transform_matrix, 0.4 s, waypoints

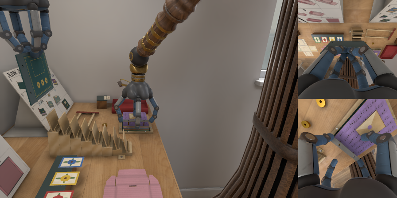R 503 -46 61, 0 0 -100, -96 -29 0, 117, tips 0 -69 179, 68 0 179, 0 68 178, -68 0 178. L 738 278 366, -10 -3 -99, 88 -47 -7, 3, tips 0 11 178, 11 1 178, 0 -11 178, -12 0 177. Base. Camera 318 795 434, 15 -94 -30, -98 -18 6
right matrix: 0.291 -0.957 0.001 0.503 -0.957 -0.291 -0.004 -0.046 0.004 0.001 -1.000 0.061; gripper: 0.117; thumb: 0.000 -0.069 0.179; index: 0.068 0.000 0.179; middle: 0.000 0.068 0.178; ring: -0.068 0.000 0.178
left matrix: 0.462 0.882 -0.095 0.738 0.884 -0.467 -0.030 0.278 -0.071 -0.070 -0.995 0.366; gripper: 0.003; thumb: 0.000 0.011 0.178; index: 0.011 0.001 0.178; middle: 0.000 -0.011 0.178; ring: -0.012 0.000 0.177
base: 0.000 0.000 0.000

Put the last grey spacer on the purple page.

right matrix: 0.289 -0.957 0.024 0.503 -0.955 -0.290 -0.056 -0.045 0.061 -0.006 -0.998 0.051; gripper: 0.102; thumb: 0.000 -0.066 0.178; middle: 0.000 0.064 0.178; ring: -0.069 0.000 0.179
left matrix: 0.462 0.881 -0.096 0.738 0.884 -0.467 -0.031 0.278 -0.072 -0.070 -0.995 0.366; gripper: 0.000; thumb: -0.001 -0.011 0.162; index: -0.018 -0.005 0.156; middle: 0.010 0.014 0.160; ring: 0.009 0.013 0.162
base: 0.001 0.000 0.000
